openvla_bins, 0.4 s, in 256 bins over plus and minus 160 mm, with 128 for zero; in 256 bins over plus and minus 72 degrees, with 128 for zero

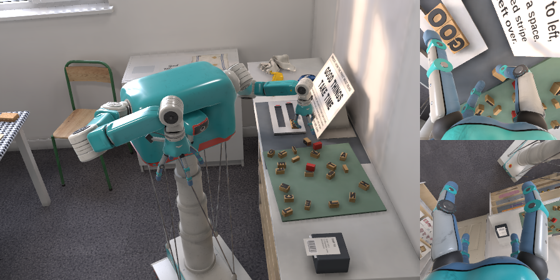R -92 90 1347, 8 81 59, 89 -32 33, 126, tips 0 -73 123, 72 0 123, 0 72 123, -72 0 123. L 462 -74 2123, 13 80 58, 96 -26 14, 32, tips 0 23 123, 92 0 112, 0 -22 123, -96 0 109. Base. Camera 1288, -8 -81 -58

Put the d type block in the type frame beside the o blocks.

128 128 128 128 128 128 255 128 128 128 128 128 128 128 128 128 128 128 128 135 158 107 127 119 126 64 128 128 128 127 128 129 128 128 128 128 128 128 128 128 128
